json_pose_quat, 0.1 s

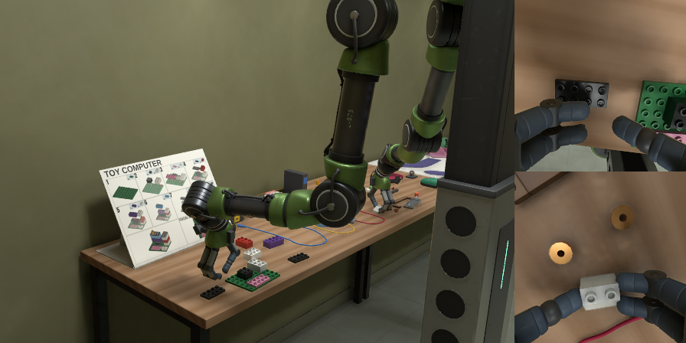R 464 -619 7, -7 3 -100, -91 41 7, 26, tips 0 -22 129, 12 22 130, -12 21 130. L 434 260 46, 0 -1 -100, 6 -100 1, 20, tips 0 19 129, 12 -17 130, -12 -18 130. Base. Camera -494 1161 672, 64 -72 -26, -74 -67 2
{"right": {"position": [0.464, -0.619, 0.007], "rotation": [0.019, 0.543, -0.839, -0.031], "gripper": 0.026, "thumb": [0.000, -0.022, 0.129], "index": [0.012, 0.022, 0.130], "middle": [-0.012, 0.021, 0.130]}, "left": {"position": [0.434, 0.260, 0.046], "rotation": [0.003, 0.999, 0.031, -0.002], "gripper": 0.020, "thumb": [0.000, 0.019, 0.129], "index": [0.012, -0.017, 0.130], "middle": [-0.012, -0.018, 0.130]}, "base": [0.000, 0.000, 0.000]}

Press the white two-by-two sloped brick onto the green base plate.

{"right": {"position": [0.464, -0.620, 0.007], "gripper": 0.011, "thumb": [0.000, -0.013, 0.125], "index": [0.012, 0.014, 0.127], "middle": [-0.012, 0.015, 0.128]}, "left": {"position": [0.438, 0.269, 0.043], "rotation": [0.001, 0.976, 0.217, -0.001], "gripper": 0.019}}
